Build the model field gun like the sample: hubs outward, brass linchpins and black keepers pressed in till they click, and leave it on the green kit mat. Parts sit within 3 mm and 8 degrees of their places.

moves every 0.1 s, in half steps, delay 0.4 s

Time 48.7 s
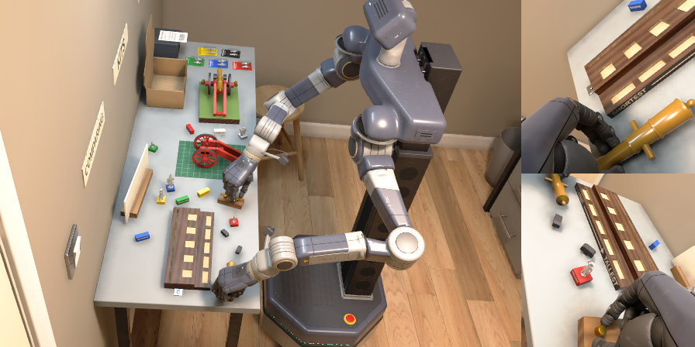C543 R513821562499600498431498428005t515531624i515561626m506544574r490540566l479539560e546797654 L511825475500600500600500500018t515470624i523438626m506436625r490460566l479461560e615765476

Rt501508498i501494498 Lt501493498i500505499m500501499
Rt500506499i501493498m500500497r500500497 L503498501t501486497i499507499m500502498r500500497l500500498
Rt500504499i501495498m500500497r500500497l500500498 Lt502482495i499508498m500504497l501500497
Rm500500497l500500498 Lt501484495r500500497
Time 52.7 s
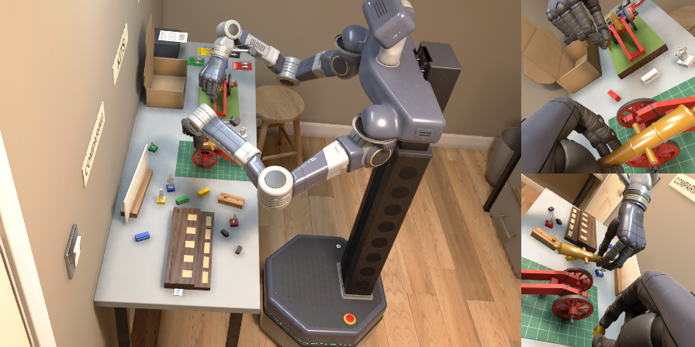C543 R486788645494598479472478407001t516534624i517557625m507544565r490542558l478541553e556787694 L478798598499600506518506402012t515469624i523441626m506441625r490457556l478459551e534755509

R501496502 L501512497
hold
hold
R502498499
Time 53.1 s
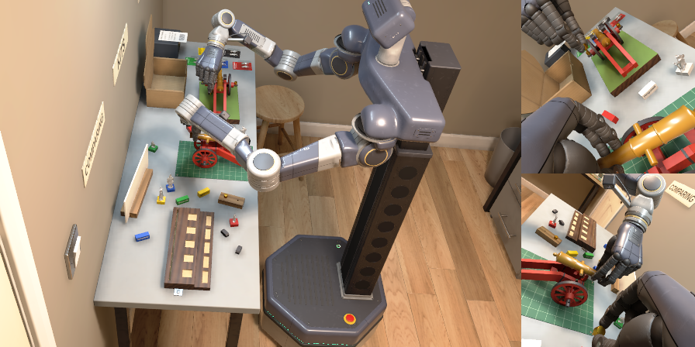C543 R483785655495597476476476406001t516534624i517557625m507544565r490542558l478541553e553782697 L475802611499600507501507400012t514469624i524442626m506441625r490457556l478459551e527757526

hold
L503498497
R503498495 L503498495
R502498493 L503500495
Rt499504499i500494498
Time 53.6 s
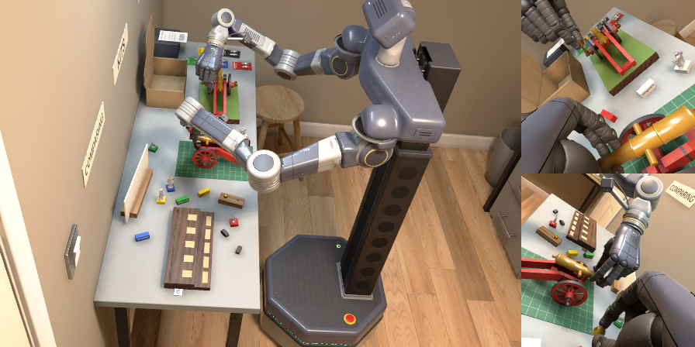C543 R483785655495597477477476406001t516534624i517557625m507544565r490542558l478541553e553781697 L475803611499600507501507400012t514469624i524442625m506441625r490457556l478459551e527758527

hold
Lt504485496i497510496
L501498497499498498500
L499506496494494495500
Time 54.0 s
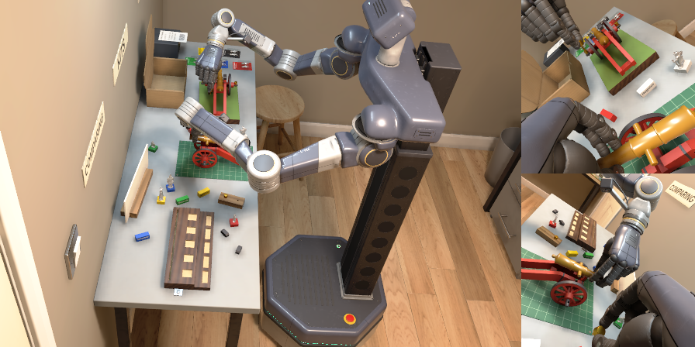C543 R483785655495597477476476406001t516534624i517557625m507544565r490542558l478541553e553781697 L475803610499600507501507400012t514469624i524442625m506441625r490457556l478459551e527758527

L497516497491490492500
L499522498492494494500
L501522497
L504520499500500500500t503485495m500503498
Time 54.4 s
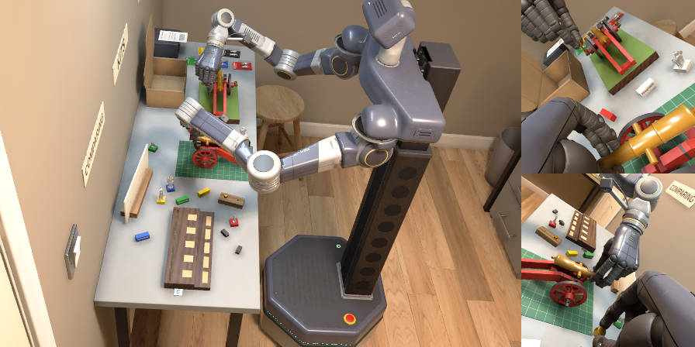C543 R483785655495597477476476406001t515534624i516557625m507544565r490542558l478541553e553781697 L475803610500600507501507400012t515469625i523442625m506442625r490457556l478459551e527758527

L504518499
hold
L501502497
hold
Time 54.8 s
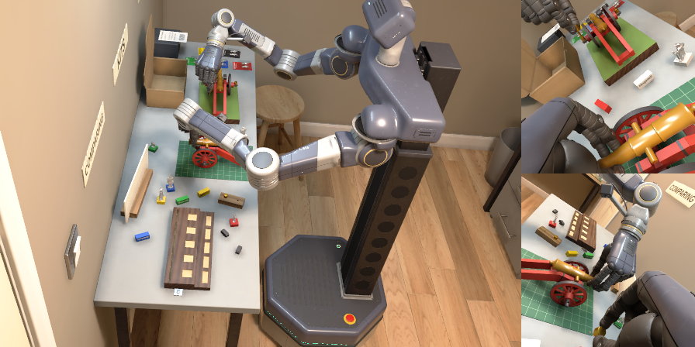C543 R483785655495597477476476406001t515534624i516557625m507544565r490542558l478541553e553781697 L474808610503600502506502400012t515469625i523442625m506442625r490457556l478459551e527758529

hold
L504496499t502489497i499508497m500503499
Lt501496499i500503499m500501500
L501498497t500501500i500499500m500499500
